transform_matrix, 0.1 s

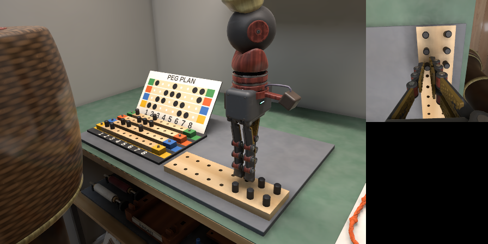R 280 -456 60, 0 0 -100, -96 26 0, 11. Camera -222 -580 386, 81 43 -39, 45 -89 -6
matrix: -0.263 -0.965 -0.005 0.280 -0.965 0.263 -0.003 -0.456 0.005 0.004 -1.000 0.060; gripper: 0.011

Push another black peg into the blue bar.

matrix: -0.263 -0.965 -0.005 0.286 -0.965 0.263 -0.003 -0.439 0.004 0.004 -1.000 0.085; gripper: 0.000
